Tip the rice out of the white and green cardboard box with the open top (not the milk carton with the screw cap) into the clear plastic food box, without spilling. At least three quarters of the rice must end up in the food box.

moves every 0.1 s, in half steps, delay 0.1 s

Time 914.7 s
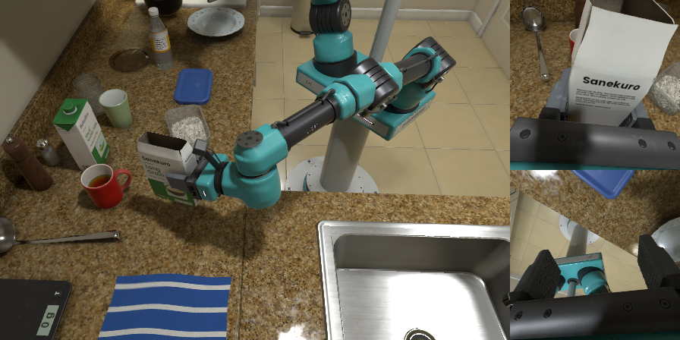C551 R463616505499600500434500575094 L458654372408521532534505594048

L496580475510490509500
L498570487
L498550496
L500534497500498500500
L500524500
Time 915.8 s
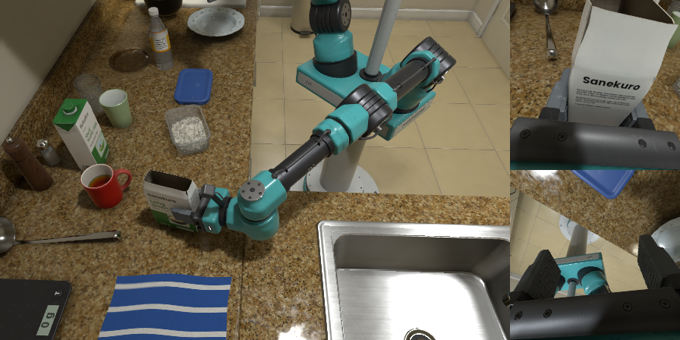C551 R463616505499600500434500575094 L457675367405514527527500596048

hold
hold
hold
hold
hold
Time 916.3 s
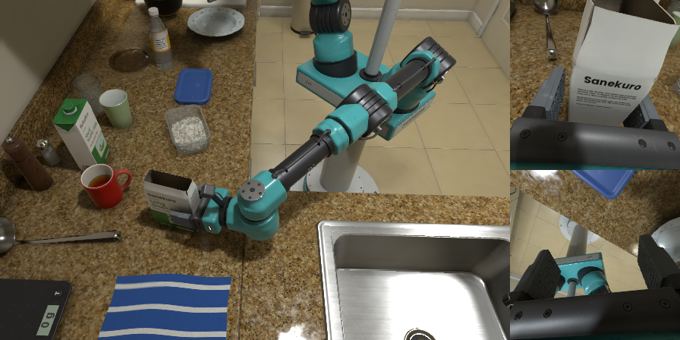C551 R463616505499600500434500575094 L457675367405514527527500596067

L514498496500500500528
L540496488
L567488479
L581476476
L584458476
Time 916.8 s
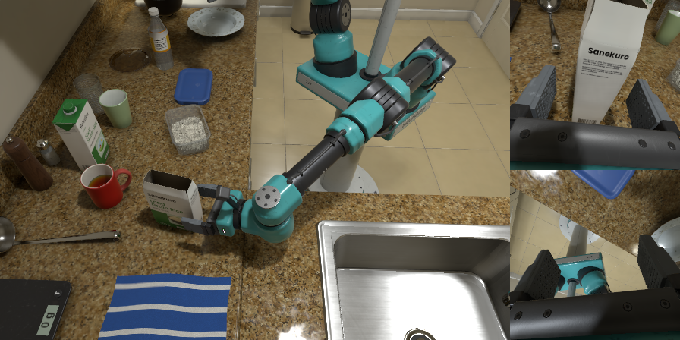C551 R463616505499600500433500575094 L467673364405514527527500596090

L580446477
L568438481
L552442484
L529458491
hold
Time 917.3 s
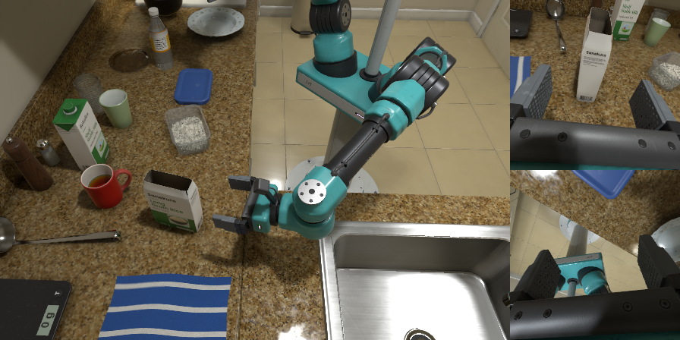C551 R463616505499600500434500575094 L486658359405514527527500596094

hold
L500500500
hold
hold
hold
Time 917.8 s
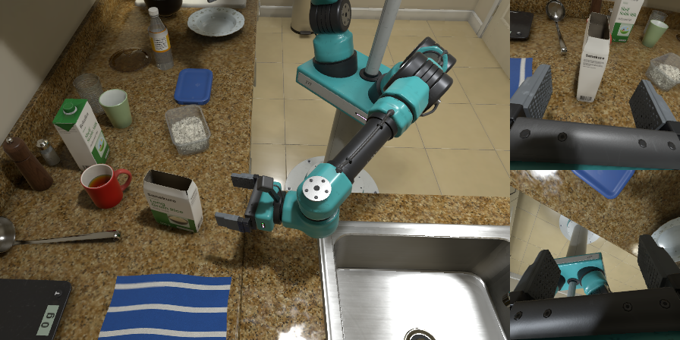C551 R463616505499600500434500575094 L486658358405514527527500596094

hold
hold
hold
hold
hold
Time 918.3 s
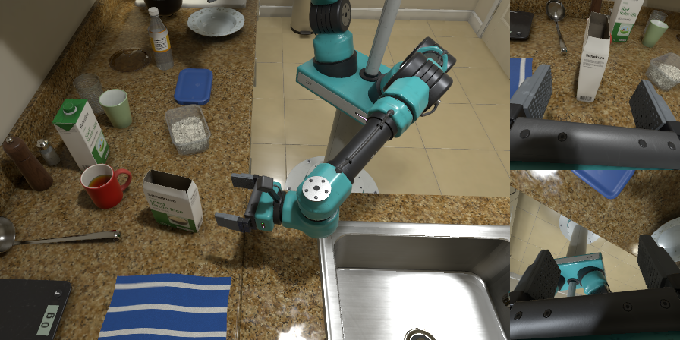C551 R463616505499600500434500575094 L486658358405514527527500596094

hold
hold
hold
hold
hold
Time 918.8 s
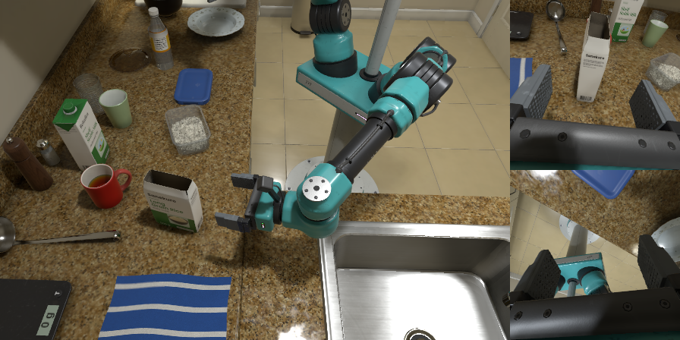C551 R463616505499600500434500575094 L486658358405514527527500596094

done
